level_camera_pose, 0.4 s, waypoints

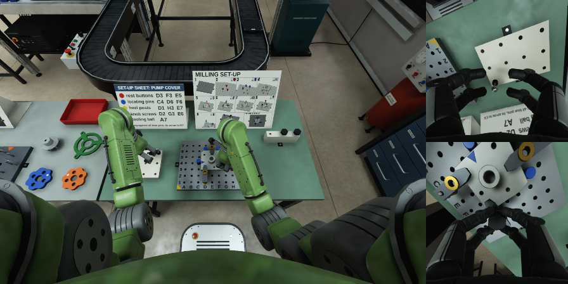R 61 719 306, 0 100 0, 53 0 85, 11, tips 20 -12 146, 18 15 146, -18 13 146, -18 -12 146. L -300 692 327, 0 100 0, -94 0 34, 34, tips 19 25 131, 18 -25 130, -18 -26 131, -18 25 131. Base. Head 0 60. Camera 811, 0 87 50, 100 0 0
R515680327500600500553500585011t500500500i500500500m500500500r500500500 L425673332500600500406500534034t500500500i500500500m500500500r500500500 B500500500 E500500

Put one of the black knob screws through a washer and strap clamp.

R515680326500600500495500600030t498489500i500509500m500508500r500487500
